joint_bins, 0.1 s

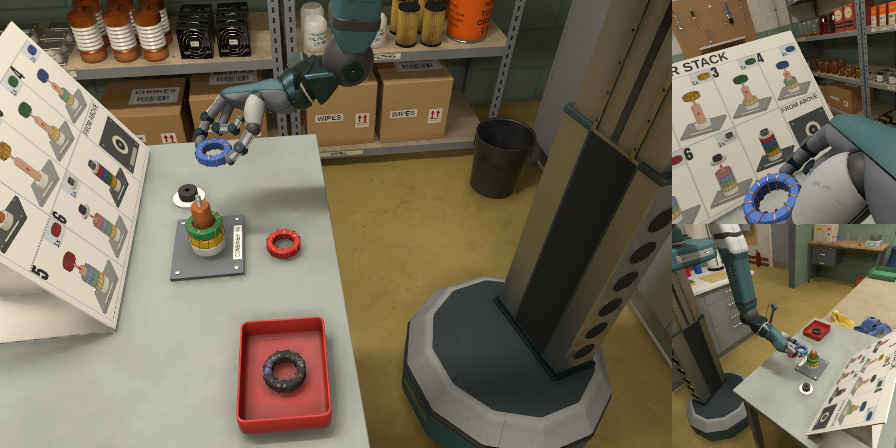R joints 11 79 95 -57 68, 680 -82 142, 70 43 -57, 52 -85 0, 33, tips 14 14 124, 15 78 125, 6 44 63. Torso joints 966. Camera 746 594 614, -26 -67 -69, -93 36 0

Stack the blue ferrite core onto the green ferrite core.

123 129 121 134 127 47 128 128 128 128 128 128 128 128 128 128
